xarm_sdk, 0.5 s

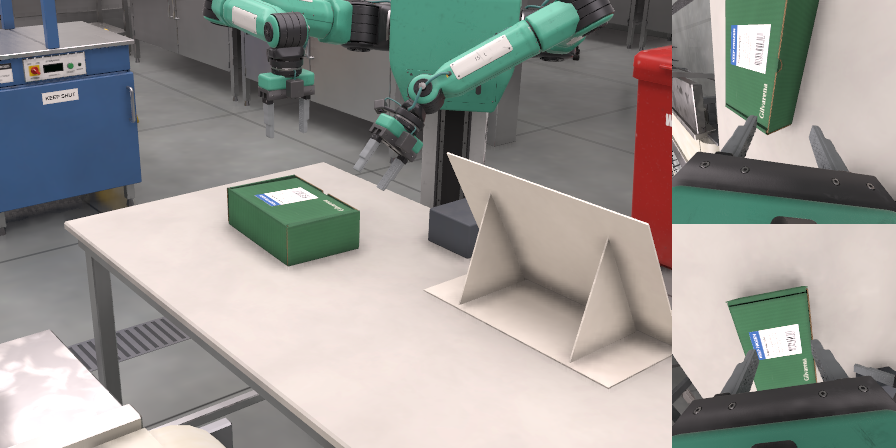R 646 -297 218, 1 -1 -100, -71 70 -1, 70. L 651 -111 131, 45 -47 -76, -53 54 -65, 70. Base. Camera 2431 200 759, -90 -20 -38, -22 98 1
right.set_servo_cartesian([645.7, -297.4, 217.9, -179.4, 0.0, -134.7])
right.set_gripper_position(542)
left.set_servo_cartesian([650.6, -111.5, 131.0, -139.6, -0.3, -135.7])
left.set_gripper_position(542)
base.move(0.0, 0.0, 0.0)

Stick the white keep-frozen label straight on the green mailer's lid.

right.set_servo_cartesian([646.4, -297.0, 216.9, -179.5, -0.2, -134.7])
left.set_servo_cartesian([651.3, -111.2, 129.8, -139.9, -0.2, -135.6])
base.move(0.0, 0.1, 0.0)
